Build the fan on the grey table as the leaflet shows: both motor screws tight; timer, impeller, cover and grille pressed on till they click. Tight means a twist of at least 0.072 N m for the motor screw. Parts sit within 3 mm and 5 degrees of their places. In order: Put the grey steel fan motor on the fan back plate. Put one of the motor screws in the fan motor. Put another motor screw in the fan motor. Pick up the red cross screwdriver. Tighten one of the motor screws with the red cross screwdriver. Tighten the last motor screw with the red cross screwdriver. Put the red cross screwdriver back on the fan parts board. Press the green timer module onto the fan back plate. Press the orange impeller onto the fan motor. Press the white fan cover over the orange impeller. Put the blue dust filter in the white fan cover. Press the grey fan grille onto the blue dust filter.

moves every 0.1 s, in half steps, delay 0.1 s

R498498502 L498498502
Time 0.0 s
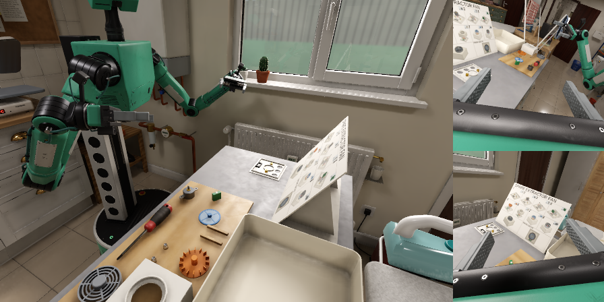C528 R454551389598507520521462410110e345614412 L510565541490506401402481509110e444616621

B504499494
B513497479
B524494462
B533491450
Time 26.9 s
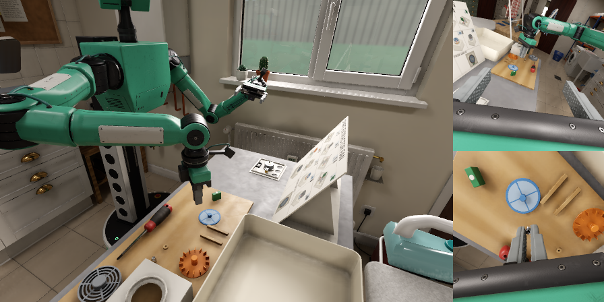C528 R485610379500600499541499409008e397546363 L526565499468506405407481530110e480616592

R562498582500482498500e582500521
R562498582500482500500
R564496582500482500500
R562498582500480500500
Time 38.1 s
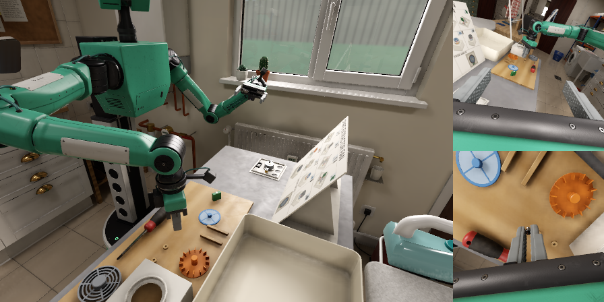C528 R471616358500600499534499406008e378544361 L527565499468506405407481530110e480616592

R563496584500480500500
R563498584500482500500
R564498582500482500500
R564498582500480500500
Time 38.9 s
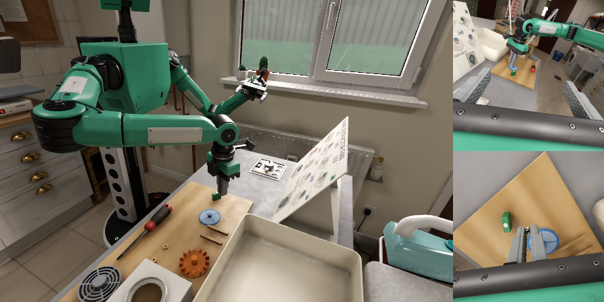C528 R503616396500600499562500421008e416550369 L526565499468506405407481530110e481617592

R562498582500480500500e587498542
R562498582500482498500e581504545
R564498582500482498500
R564496580500480500500
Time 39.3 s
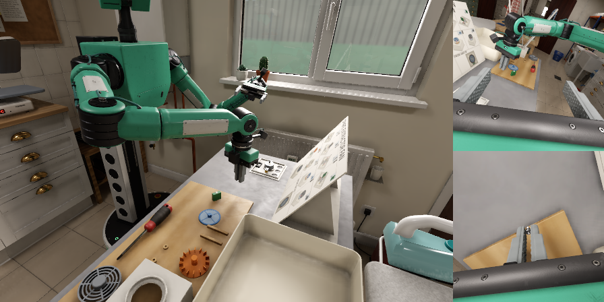C528 R518616414500600499573500431008e434550378 L527565499468506405407481530110e480616592

R562498582500480500500
R562498582500482498500
R562498580500482498500
R562498580500482498500
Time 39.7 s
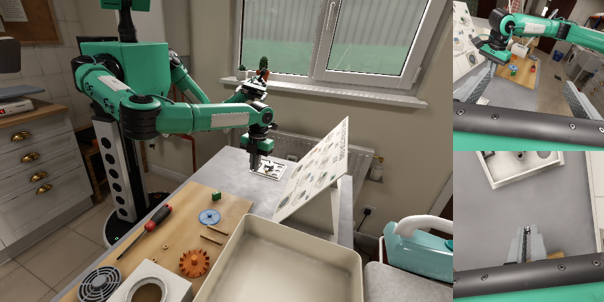C528 R533616432499600499582500443008e450551392 L527565499468506405407481530110e480616592

R562502578500484498500
R552510567500488498500
R540518553500492500500
R520522527
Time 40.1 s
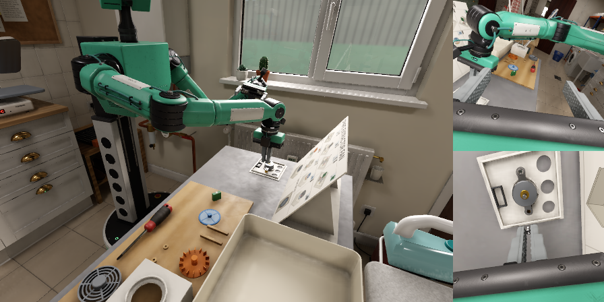C528 R544618446499600499587500451008e460552405 L527565499468506405407481530110e480616592

R503522508500500498500
R498514498
hold
hold
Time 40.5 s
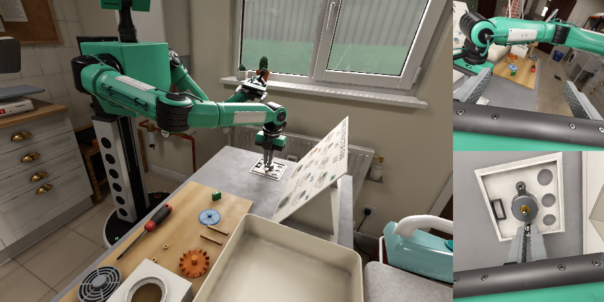C528 R546622448500600499587500451008e462554410 L527565499468506405407481530110e480616592

hold
hold
R496498499
R495498497
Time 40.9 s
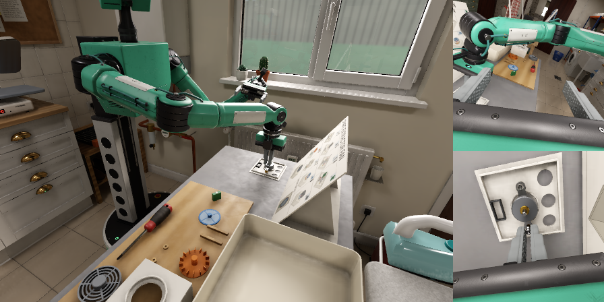C528 R546622448500600499587500451008e463554410 L527565499468506405407481530110e480616592

R495498497
hold
hold
R498506498502500500500
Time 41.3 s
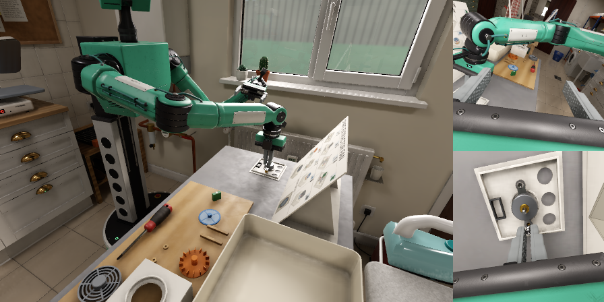C528 R546622447500600499587500451008e462554409 L527565499468506405407481530110e480616592

R497514496504500499500
R498518498
R498518500
R496514501
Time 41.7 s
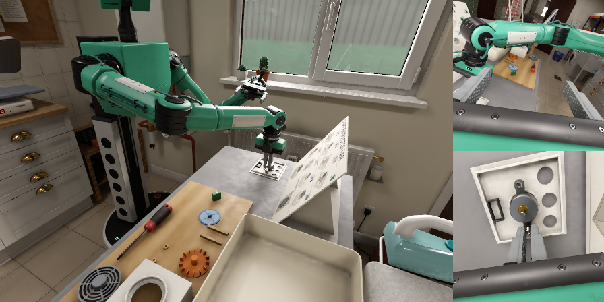C528 R546625447500600501587501451008e462556409 L527565499468506405407481530110e480616592

R496508501
R498504500
hold
hold
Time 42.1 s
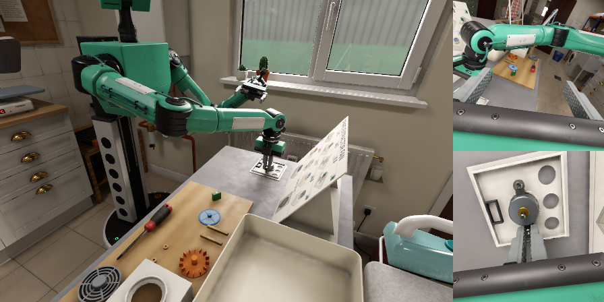C528 R546627447500600501587500451008e462557410 L527565499468506405407481530110e480616592

hold
R496498499500500500512
hold
R498498500
hold
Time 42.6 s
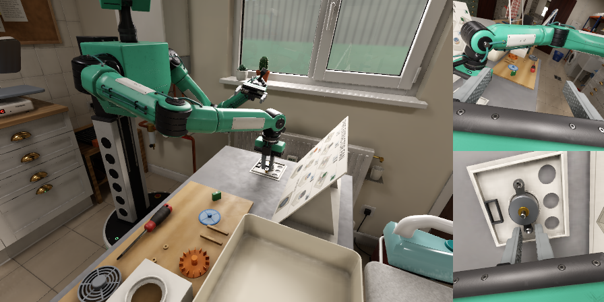C528 R546627447500600501587501451020e462557409 L527565499468506405407481530110e480616592

hold
hold
R498482500
R496462499
R491436493
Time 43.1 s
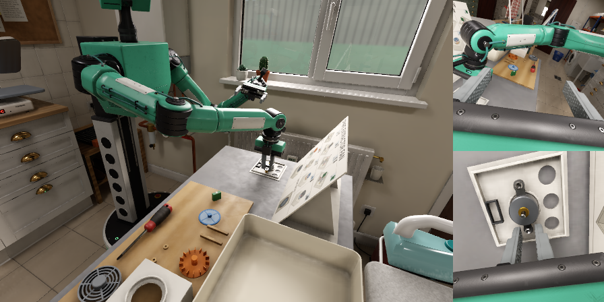C528 R546626447500600501587501451020e462557409 L527565499468506405407481530110e480616592

R482422486502500498503
R459434468506500497500
R436460447506500497505
R422482436508498497500
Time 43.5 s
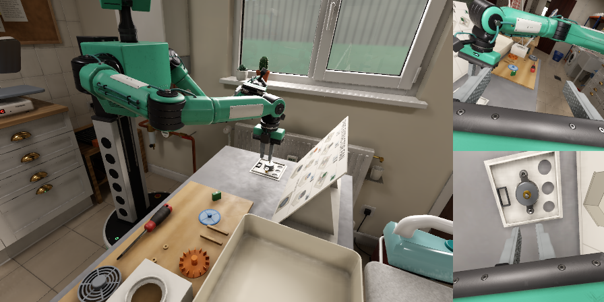C528 R541612444501600502587500451023e457550401 L527565499468506405407481530110e480616592

R418494435508498497503
R418498433508500497500
R418500433508500497503
R418500435508500497500
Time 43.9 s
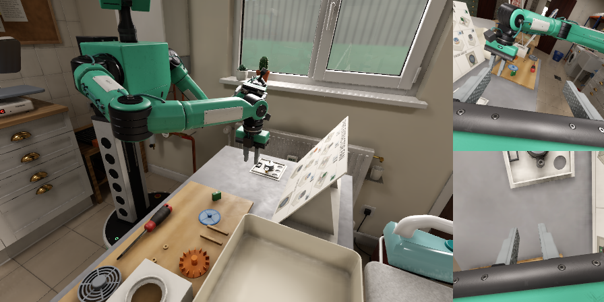C528 R522610427505600508588499452032e434550379 L527565499468506405407481530110e480616592

R418500435508500497500e409498446
R420498435508498497500e408494453
R420498435508498497505e403496457
R420498435508500497500e404498465
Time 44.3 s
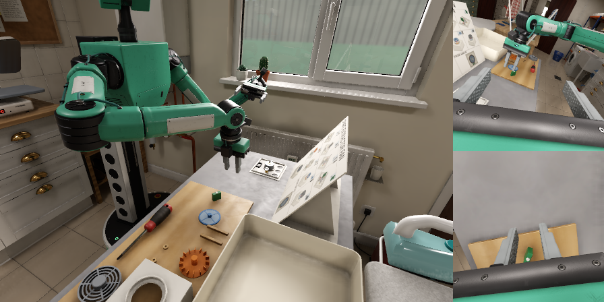C528 R506610415508599513588500452032e417550369 L526565499468506405407481530110e480616592

R420498435506500497503e403496472
R420498435506500497500e404492477
R420498435508500497503e405490483
R420498437508498497500
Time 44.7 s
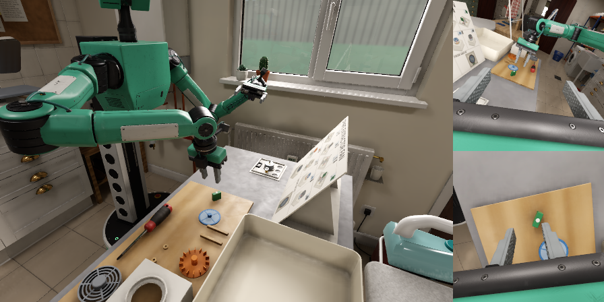C528 R488610400510598518588499453040e394548362 L526565499468506405407481530110e480616592

R420498437506498497503
R422498436506500497500
R420498437508500497503
R420498437508500497500
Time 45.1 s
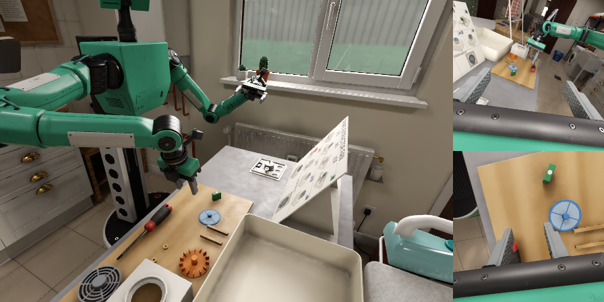C528 R470610385513596524588500453046e372545361 L526565499468506405407481530110e480616592

R422498438506500497500
R431500443504500497500
R443504454504500497500
R459504468
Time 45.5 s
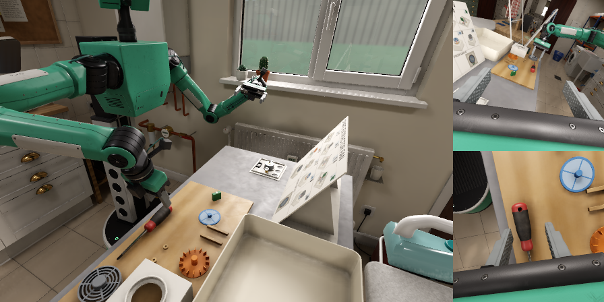C528 R453610371515595529588500453049e354541363 L526565499468506405407481530110e480616592

R473502482
R487500492500500500500
hold
hold
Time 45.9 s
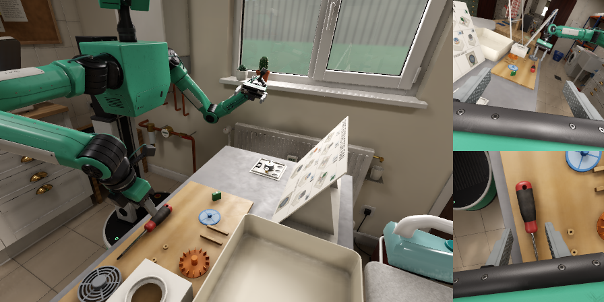C528 R447611366516594530589500454049e349539365 L526565499468506405407481530110e480616592

hold
hold
R501498504
R501498506
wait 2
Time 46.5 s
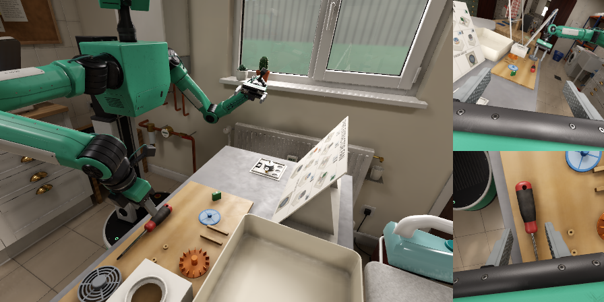C528 R447611367516594530588500453049e349539365 L526565499468506405407481530110e480616592

hold
R501508504500498500500
R501522504
R503540504500498500500
R503552504
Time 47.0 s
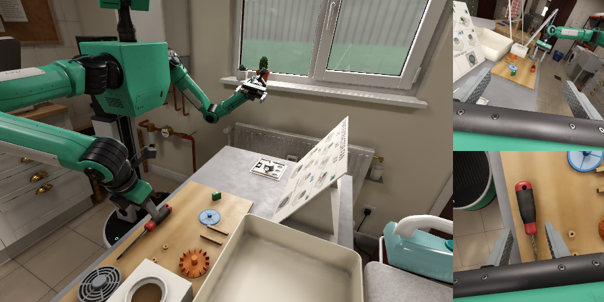C528 R447614367516594530589500454049e350540365 L526565499468506405407481530110e480616592

R501552504
R499546504500500500500
R499534504
R498522502
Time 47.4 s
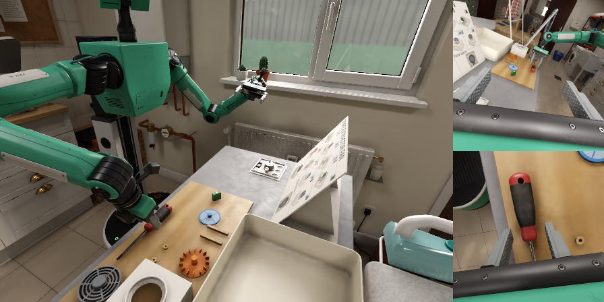C528 R448625367515594531589500455049e353542364 L527565499468506405407481530110e480616592

R498508502
R498500502
hold
R498496502500500500460
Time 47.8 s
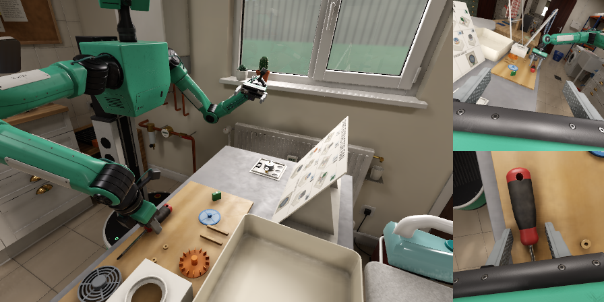C528 R448629367515594531589500455049e354543364 L526565499468506405407481530110e480616592

R498496502500500500460
R500498502500500500460
R498498502500500500473
hold
hold
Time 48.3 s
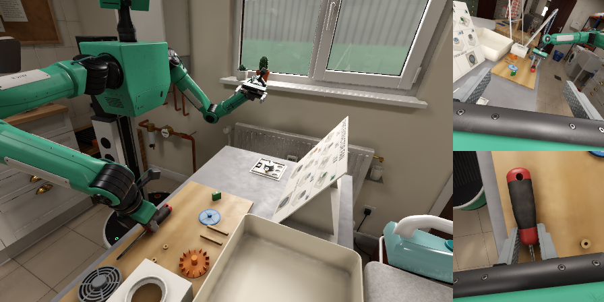C528 R448628367515594531589500455026e354543364 L526565499468506405407481530110e480616592

R500482502
R500462502
R499434504
R501412510
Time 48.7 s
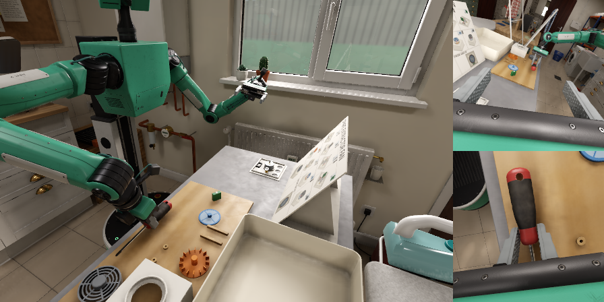C528 R448623367515594531589500455026e353542364 L527565499468506405407481530110e480616592

R509402519504500497500
R516400530508500497500
R527406547512498496500
R535418562515498494500 L498498502500500500497
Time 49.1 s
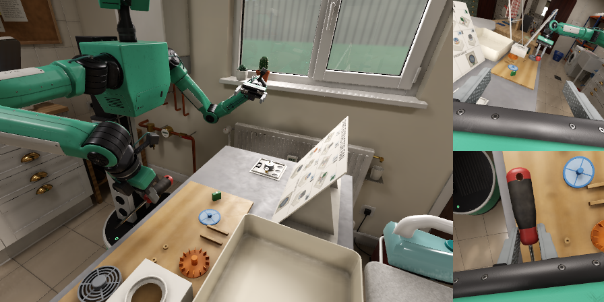C528 R451602372517592534589500455026e350539365 L526565499468506405407481530110e480616592

R545434576517500492500 L495498497504502497500
R551450586519500489500 L490496487507502493492
R556466591523500489500 L484494476515504490500
R556478595523500489500e547508489 L479494467520506485490
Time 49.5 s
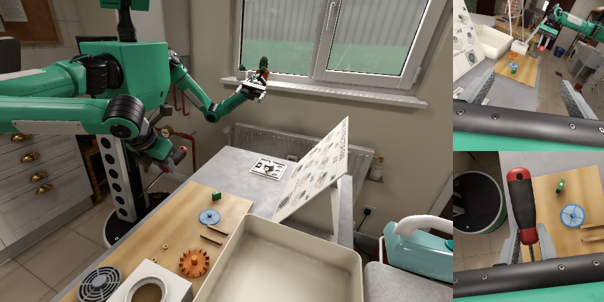C528 R463589391524584548589500455026e358541363 L525565495467514407406483531099e483613591

R556488595523500489500e553508490 L476492459524508482500
R556492597523500489500e553512492 L472490458526510482490
R556494595523500489500 L474488457525510480500
R558492595522500487500 L474488457525510480490
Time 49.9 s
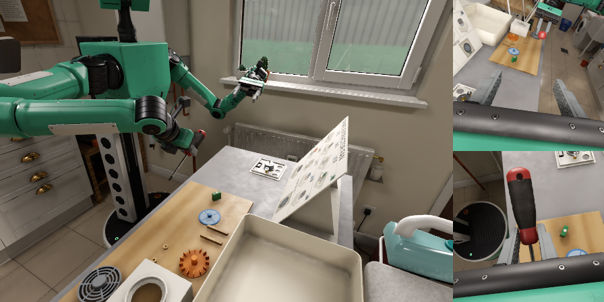C528 R475587409529574560590500456026e366543361 L520563486464533413407489535079e491607588

R558494595522500487500 L474490457526508482500
R556494595523500489500 L474490459525508480492
R556494595523500489500e571522504 L474494457525510480500
R556496591523500489500e572528508 L473500455524508482497
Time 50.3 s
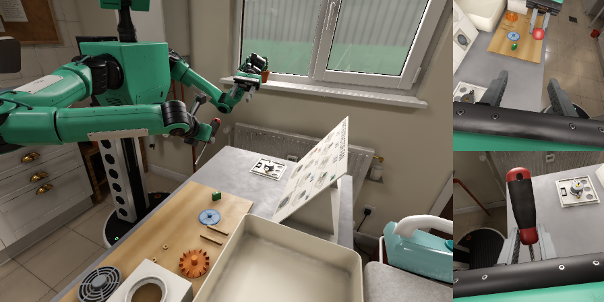C528 R488586430535560572590500456026e379548361 L514561476465555424408496540061e501595581

R550498580517502490500e566530511 L476514457520506485500
R540502569513502492500e558526512 L478526463516506488500
R527502551509500495500 L482524474511504490500
R519502532 L488516486505502495500
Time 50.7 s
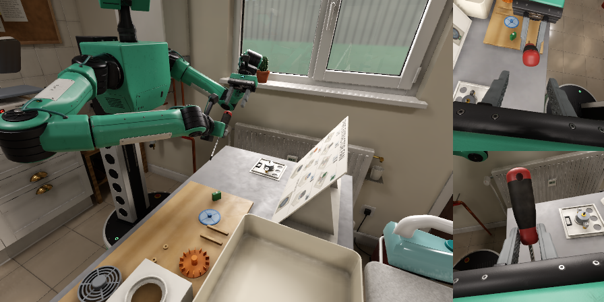C528 R499586447538548579590500456026e395554363 L509566466468570436410500544058e505587570

R508500517 L493508495
hold
hold
hold
hold
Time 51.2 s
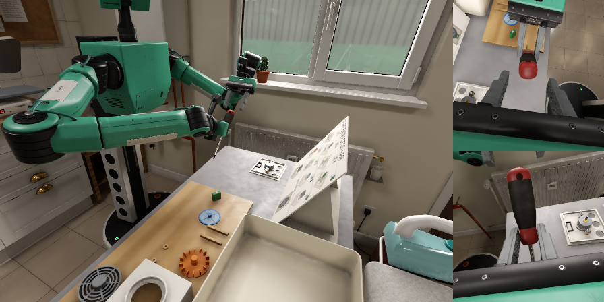C528 R500587449539548579590500456026e397554364 L508567465468571437411500545058e505587569

R498498502
L499496504
L497496507
hold
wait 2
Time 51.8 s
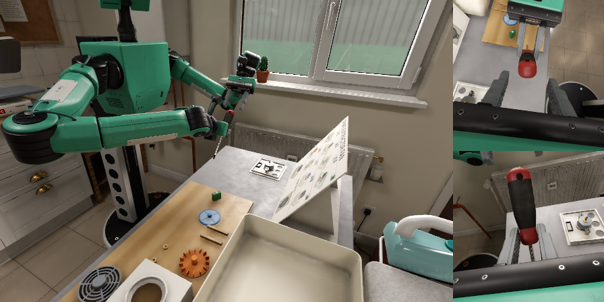C528 R500587449539548579590500456026e397554364 L508567465468571437411500545058e505587570

L495506491
L491514479498500498500e491512481
R498498502502500500500 L485526468e486518476
L482536460e484520476
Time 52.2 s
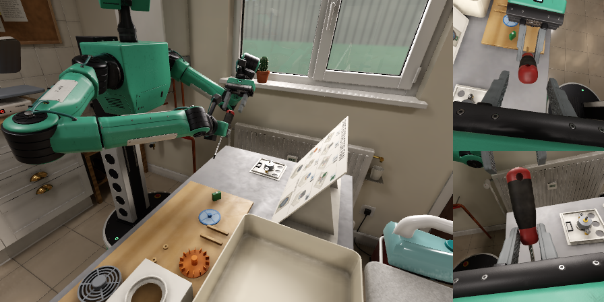C528 R500587449539547579590500456026e397555364 L506571461469570436411501545058e504590567

L480538462
L481534468
L487524478
L490516487
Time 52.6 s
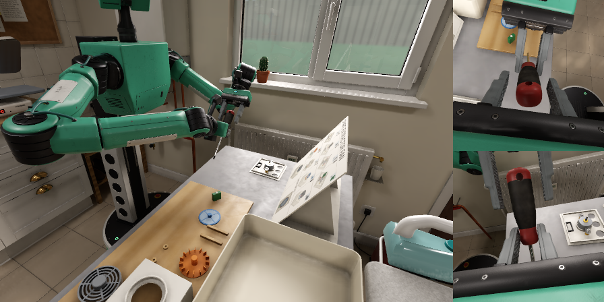C528 R500587449539547579590500456026e397555364 L503578453468570436411501545058e501593563

hold
hold
L498498502500498500460
L498498502500500500460
